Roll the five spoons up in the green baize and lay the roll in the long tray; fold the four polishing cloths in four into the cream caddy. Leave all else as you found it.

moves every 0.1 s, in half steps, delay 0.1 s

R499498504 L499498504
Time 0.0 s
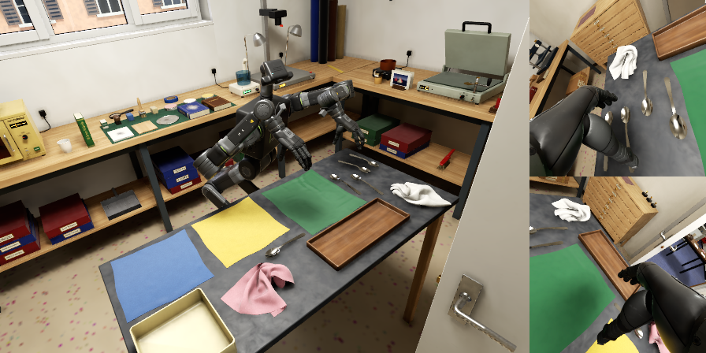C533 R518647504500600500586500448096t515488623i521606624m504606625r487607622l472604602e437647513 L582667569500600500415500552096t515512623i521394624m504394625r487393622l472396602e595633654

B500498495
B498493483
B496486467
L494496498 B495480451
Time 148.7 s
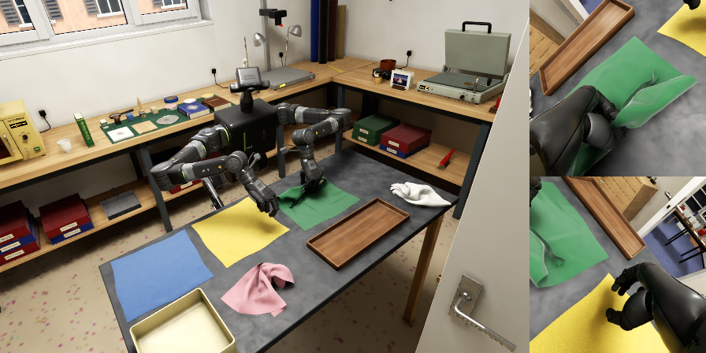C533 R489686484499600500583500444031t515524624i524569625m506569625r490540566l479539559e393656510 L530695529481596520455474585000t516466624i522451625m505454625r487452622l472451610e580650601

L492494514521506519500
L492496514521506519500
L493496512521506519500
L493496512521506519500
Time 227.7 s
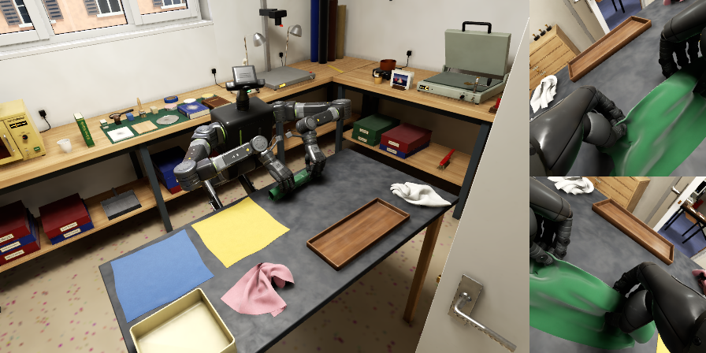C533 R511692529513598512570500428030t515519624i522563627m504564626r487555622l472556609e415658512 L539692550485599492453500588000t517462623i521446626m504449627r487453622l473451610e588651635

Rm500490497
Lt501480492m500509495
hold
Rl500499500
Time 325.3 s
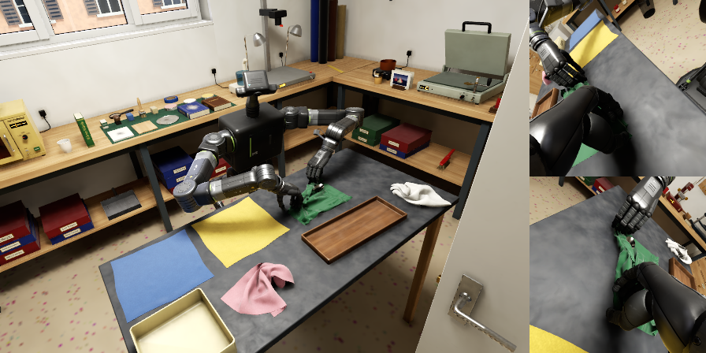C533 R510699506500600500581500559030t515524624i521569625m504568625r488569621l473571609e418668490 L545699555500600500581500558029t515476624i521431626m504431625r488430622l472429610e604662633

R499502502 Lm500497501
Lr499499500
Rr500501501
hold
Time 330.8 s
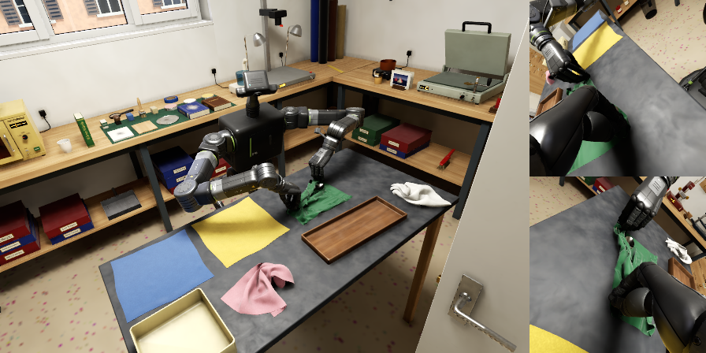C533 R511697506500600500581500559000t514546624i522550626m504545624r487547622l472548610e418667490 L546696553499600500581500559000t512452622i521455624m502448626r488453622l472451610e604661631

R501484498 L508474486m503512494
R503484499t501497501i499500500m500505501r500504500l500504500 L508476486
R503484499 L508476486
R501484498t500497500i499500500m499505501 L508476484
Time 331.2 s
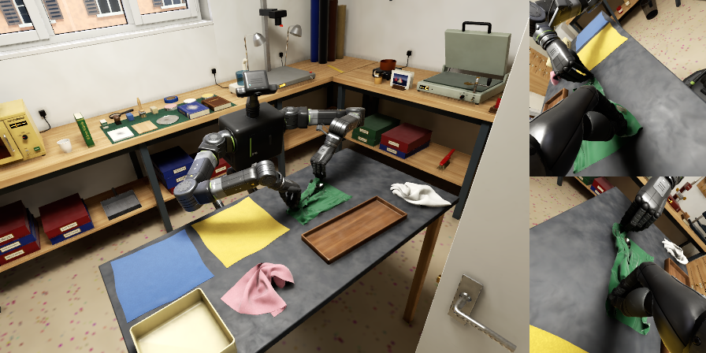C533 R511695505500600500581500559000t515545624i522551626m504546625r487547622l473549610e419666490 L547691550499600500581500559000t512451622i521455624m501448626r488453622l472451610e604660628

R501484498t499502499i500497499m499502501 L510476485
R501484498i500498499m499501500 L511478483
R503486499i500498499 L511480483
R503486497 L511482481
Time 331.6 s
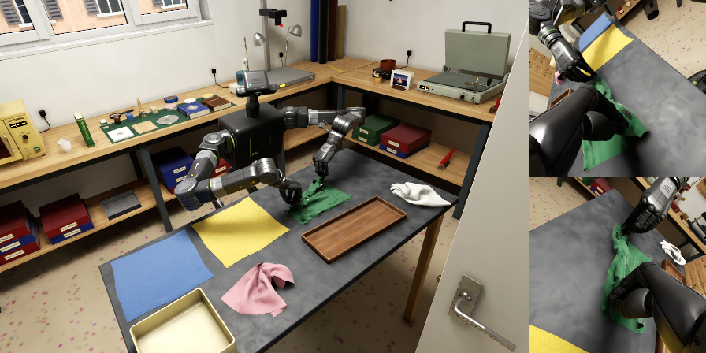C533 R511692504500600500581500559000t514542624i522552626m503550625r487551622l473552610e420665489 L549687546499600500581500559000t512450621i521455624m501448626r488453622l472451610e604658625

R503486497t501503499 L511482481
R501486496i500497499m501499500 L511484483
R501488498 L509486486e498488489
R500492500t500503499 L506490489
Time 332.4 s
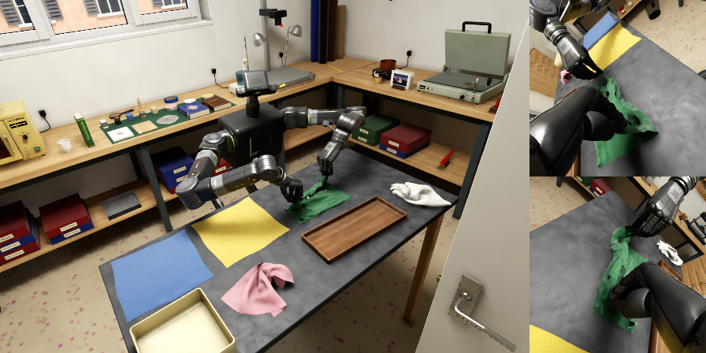C533 R512688503500600500581500559000t514543624i522552626m504550625r487551622l473552610e421664489 L553683540499600500581500559000t512450621i521456624m501448626r488453622l472451610e603656621

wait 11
L499498502
hold
hold
Ri500498499
hold
hold
hold
Rt500503498i499497499
hold
hold
Rt500504499
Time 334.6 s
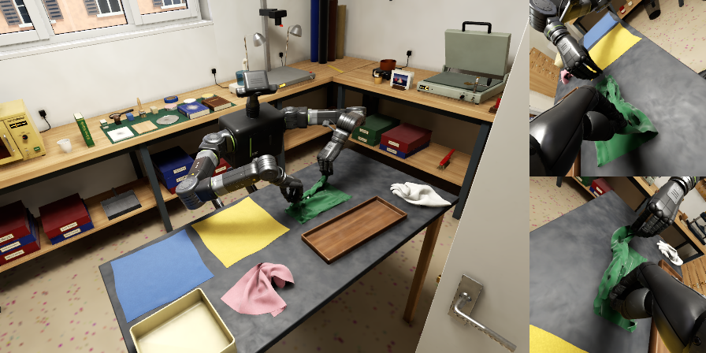C533 R512688503500600500581500559000t514543624i522552626m504550625r487551622l473552610e421664489 L553683541499600500581500559000t512450621i521455624m501448626r488453622l472451610e603656621

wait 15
Rt500503498
hold
Rt500503499
hold
hold
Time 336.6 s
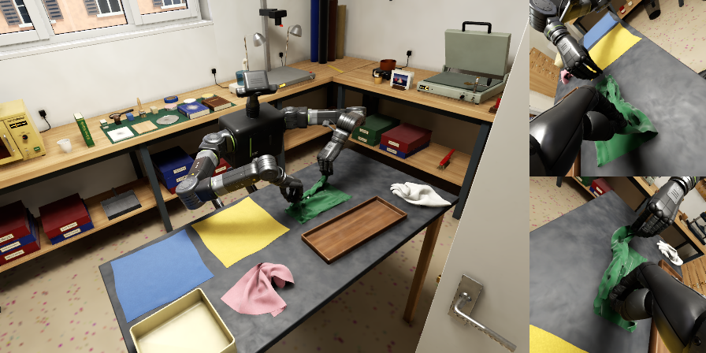C533 R512688503500600500581500559000t514542624i522552626m504550625r487551622l473552610e421664489 L553683541499600500581500559000t512450621i521456624m501448626r488453622l472451610e603656621

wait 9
Ri500498500
hold
hold
hold
Rt500503499
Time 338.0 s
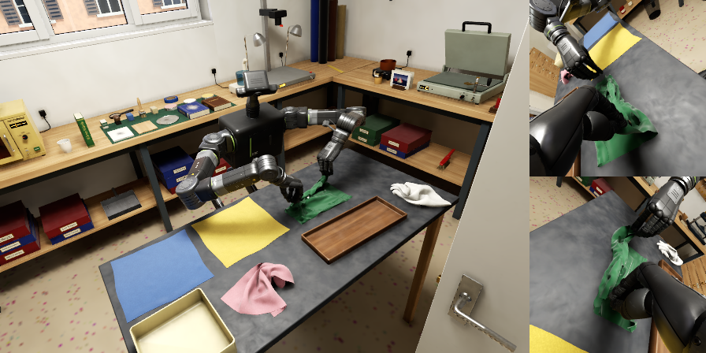C533 R512688503500600500581500559000t514543624i521552626m504550625r487551622l473552610e421664489 L553683541499600500581500559000t512450621i521456624m501448626r488453622l472451610e603656621

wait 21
Rt500504499i499497499
hold
hold
Rt501503499i500498499
hold
hold
Rt500504499
Ri500497499
hold
hold
hold
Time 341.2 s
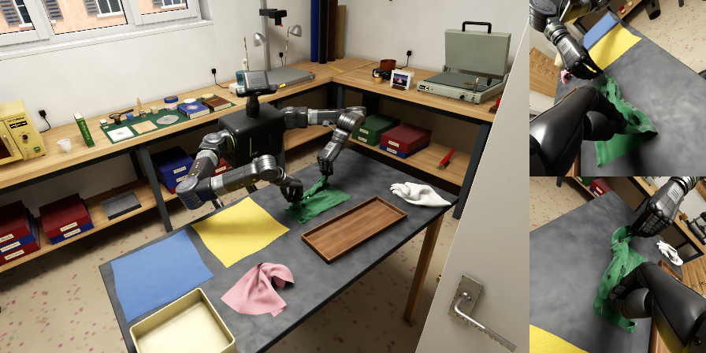C533 R512688503500600500581500559000t514543624i522552626m504550625r487551622l473552610e421664489 L553683541499600500581500559000t512450621i521456624m501448626r488453622l472451610e603656621

hold
hold
hold
hold
hold
hold
hold
hold
hold
hold
hold
hold
hold
hold
hold
hold
hold
hold
hold
hold
hold
hold
hold
hold
hold
hold
Ri499497499
hold
hold
hold
hold
hold
hold
hold
hold
hold
hold
hold
hold
hold
hold
hold
hold
hold
hold
hold
hold
Ri500498499
hold
hold
Ri499497499
hold
hold
hold
Ri500497499
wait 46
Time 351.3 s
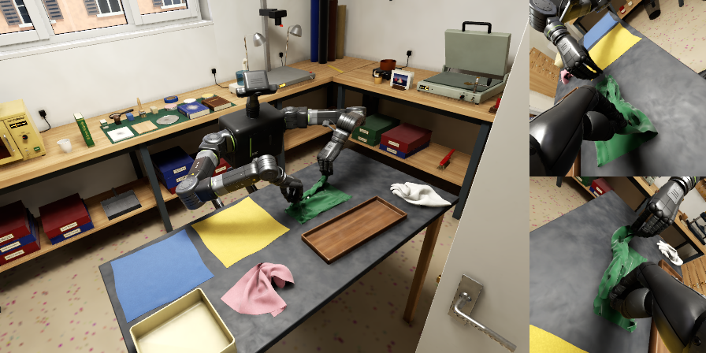C533 R512688503500600500581500559000t514543624i522552626m504550625r487551622l473552610e421664489 L553683541499600500581500559000t512450621i521456624m501448626r488453622l472451610e603656621

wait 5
R497498501500504500500 L499498504
R497496503500508500500t500500499i499500500m500502500r500503500l499503500 L495498507
R493494502500516500500t500490501i500508501m500510501r500511500l499510500 L492500510
R489494500500524500500t500482501i500512500m500514501r500515500l498516500 L488500515
R487494500500532500500t501482501i499515500m500517500r500517500l500513500 L485500518
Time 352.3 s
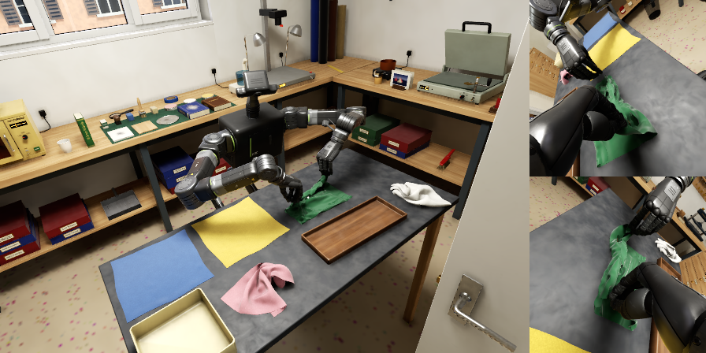C533 R512688503500600500584500554000t514542624i522554626m504553626r487554622l472555610e420664489 L552683541499600500581500559000t512450621i521456624m501448626r488453622l472451610e603656621

R487492500500536500500i499512499m500512499r500510500l500509500e468486505 L482500519
R485490499500538500500r500506500l501507499e467484507 L482500519
R485492501500538500500e469486508 L482502519
R485492501500538500500m500501500 L482502519
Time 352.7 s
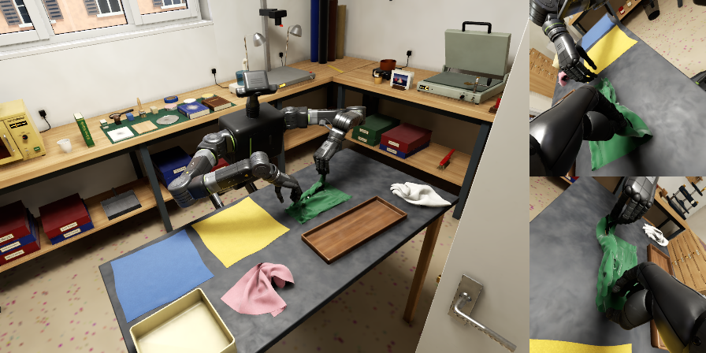C533 R509687502500600500594500533030t515524625i521569625m504569625r487570622l472570610e414661490 L549683545500600500581500559000t512450621i521456624m501448626r488453622l472451610e603656623

R485494501500538500500 L482504519
R485492499500538500500 L484504520
R485492499500538500500 L484506520
R485492501498538499500 L486508520
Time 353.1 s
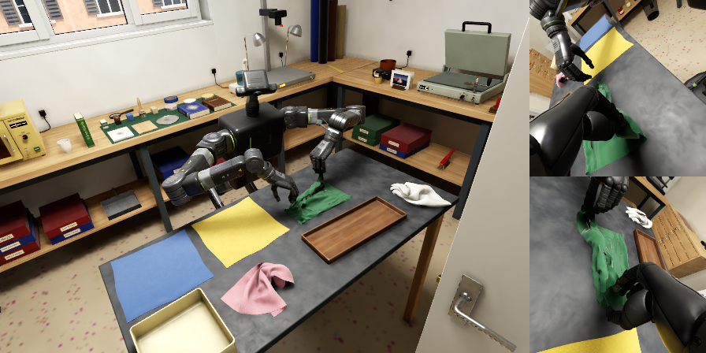C533 R506686502500600500600500504032t515524625i521570625m504570625r487571622l472573609e407659492 L546684549500600500581500559000t512450621i521456624m501448626r488453622l472451610e604656626

R485492501498538499500 L484508520
R485492501500538500500 L485510518
R485492499500538500500 L485510518
R485492499499538502500 L487512518
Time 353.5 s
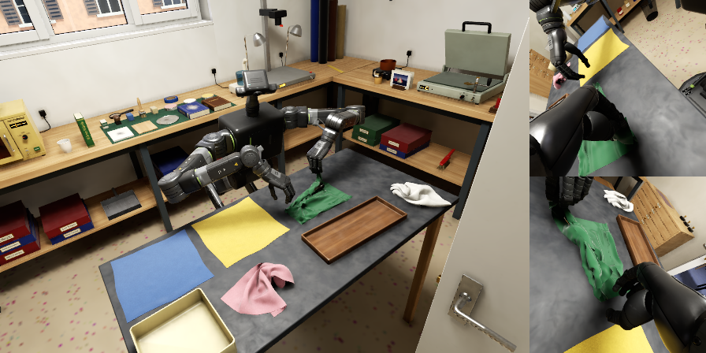C533 R504685502500600500598500482032t515524625i521570625m504570625r487571622l472573609e405658493 L543686552500600500581500559000t512450621i521456624m501448626r488453622l472451610e604657627

R485492499499538502500 L486510520
R487490501500538500500 L487510518
R487492501500538500500e503484499 L487510517
R485492501500538500500 L487512517
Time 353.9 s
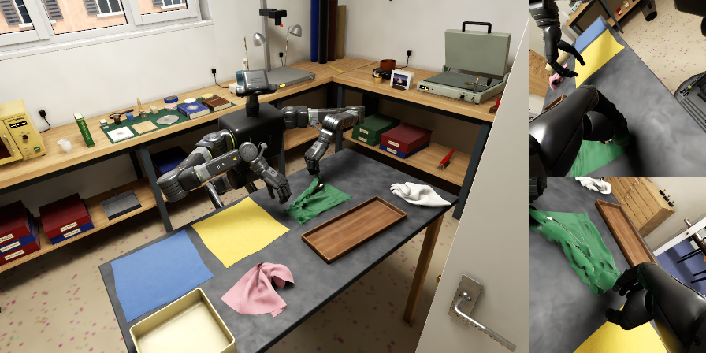C533 R501684501500600500590500457032t515524625i521570625m504570625r487571622l472573609e405656493 L541689555500600500581500559000t512450621i521456624m501448626r488453622l472451610e604658629

R485492499500538500500 L488512515
R485492501500538500500 L488512515
R487492500498538499500 L491510514
R487492500499534502500 L492510514
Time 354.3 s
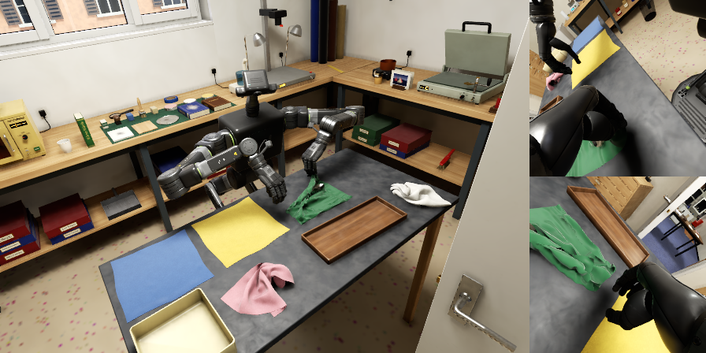C533 R498682501500600500576500435032t515524625i521570625m504570625r487571622l472573609e406654493 L538691558500600500581500559000t512449621i521456624m501448626r488453622l472451610e604659631

R489494500499528502500 L493508512
R491494501500520500500 L493506508
R493496502500514500500 L493504506
hold
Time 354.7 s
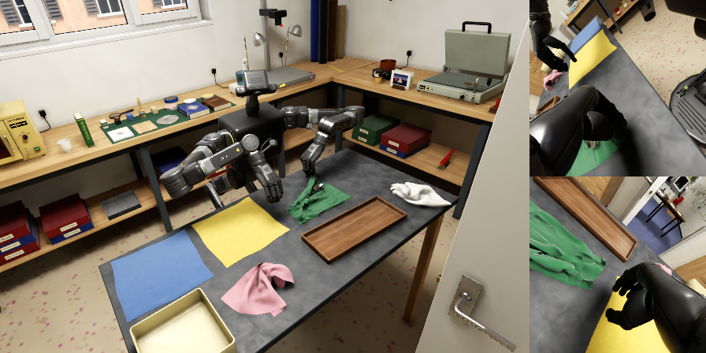C533 R496682501500600500561500421032t515524625i521570625m504570625r487571622l472573609e409652492 L537693560500600500581500559000t512449621i521456624m501448626r488453622l472451610e604660632

hold
hold
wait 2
R507502503t500504500i500497500m500497500r500496500l500497500
R519506507t500505499i500498500m500499500r500495500l500495500
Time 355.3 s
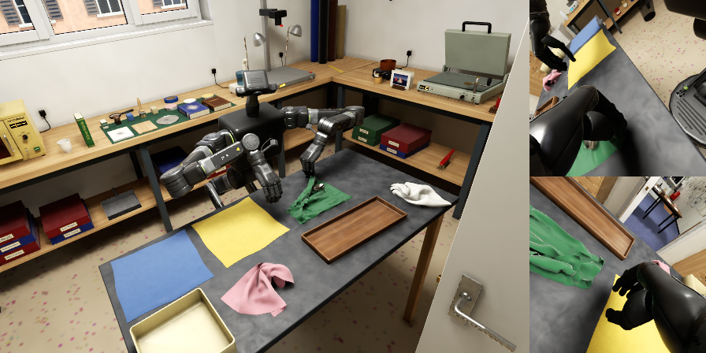C533 R496681501500600500559500419032t515524625i521570625m504570625r487571622l472573609e410652492 L537694560500600500581500559000t512449621i521456624m501448626r488453622l472451610e604660632

R536516512t501516496i500493498m500496499
R550522515t500502500i500497500m500497500
R562530517t501510498i500495499m500497499e571504488
R566532518t499494502i500502501m500499501
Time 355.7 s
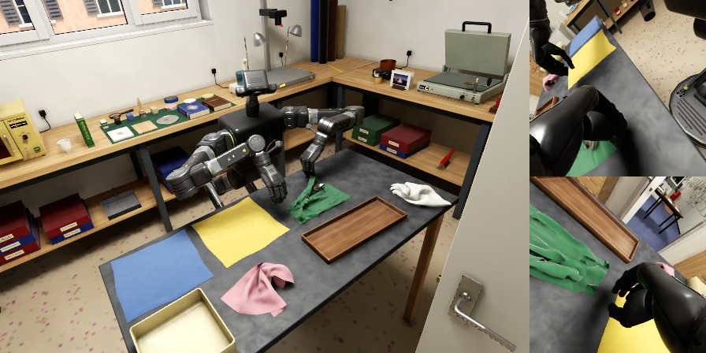C533 R502684502500600500559501419016t516534623i521564624m504567625r487566622l472569609e417653490 L537694560500600500581500559000t512449621i521456624m501448626r488453622l472451610e604660632

R556530517i500501501 L499498502
R540528513i500502501
R521526508
R507522503
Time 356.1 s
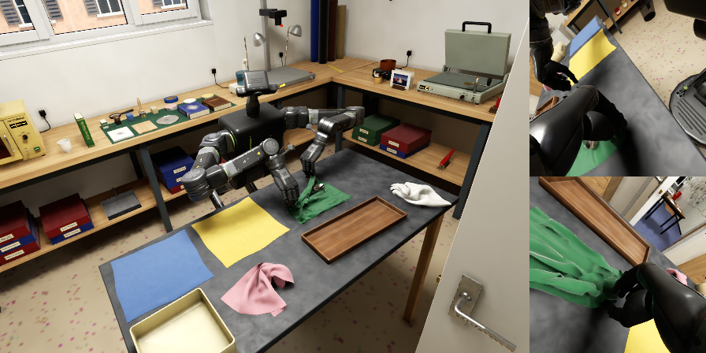C533 R513691505499600500559501419021t515529624i521566626m504566626r487566622l472568609e429655488 L537694560499600500581500559000t512449621i521456624m501448626r488453622l472451610e604660632

R499522502
R497522501
R497520501
R499514502
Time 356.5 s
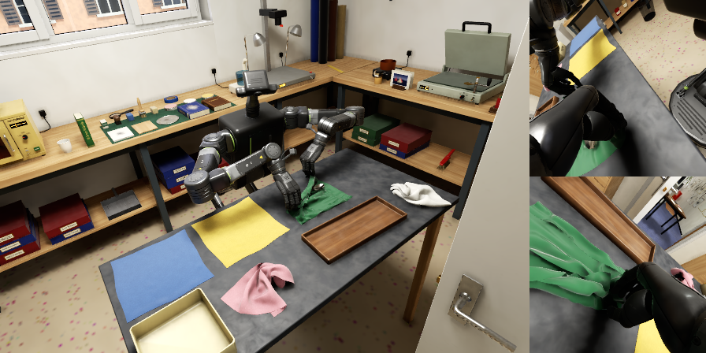C533 R514696505500600500559500419022t515529625i521565626m504566626r487566622l472568609e430657488 L537694560500600500581500559000t512449621i521456624m501448626r488453622l472451610e604660632

R499510502
R499506502
hold
hold
